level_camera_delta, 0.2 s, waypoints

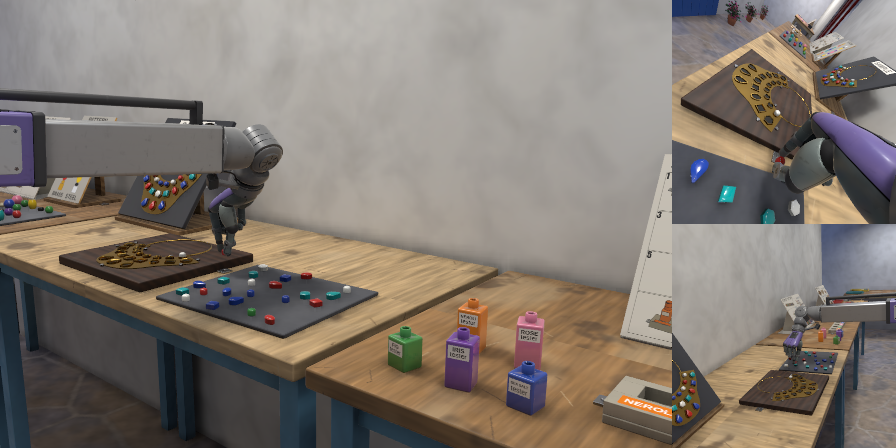R -215 302 1194, 0 100 0, -61 0 79, 0, tips 15 40 122, 15 65 123, 6 35 83, -9 30 74, -18 32 66. Base. Camera 363, 0 21 98, 100 0 0

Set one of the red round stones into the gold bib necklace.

R457491520500497500501t500503499i500499499m500500500r500500499l501500501 B500500500
